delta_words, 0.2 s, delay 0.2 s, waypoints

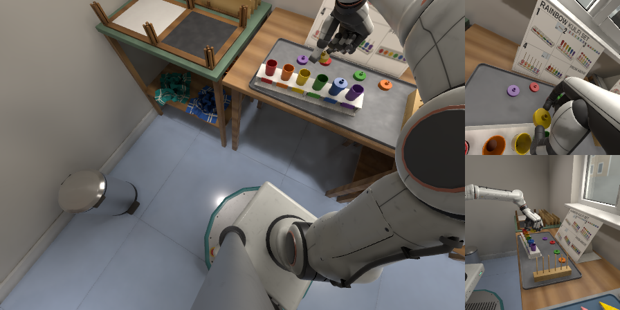R 309 427 527, -9 99 -10, 79 13 60, 23, tips 24 36 155, 24 97 156, 9 64 89, -15 61 80, -31 59 72. Base. Camera 550, 0 93 37, 100 0 0

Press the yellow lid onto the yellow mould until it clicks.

R left 37 down 4 near 24 tipnear 1 ccw 13 tipleft 3 close 15t502517494i502486495m500499500r500499500l501500500 B499501500
